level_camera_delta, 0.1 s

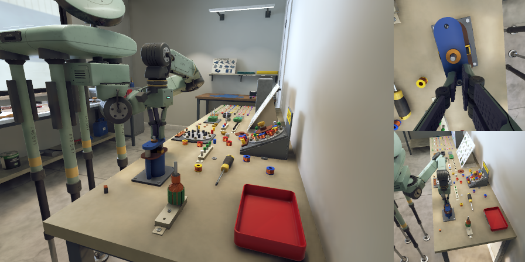R -123 195 686, 0 100 0, -86 0 51, 8. Base. Camera 331, 0 26 97, 100 -1 0

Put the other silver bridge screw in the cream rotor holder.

R500488499500500500498 B500500500
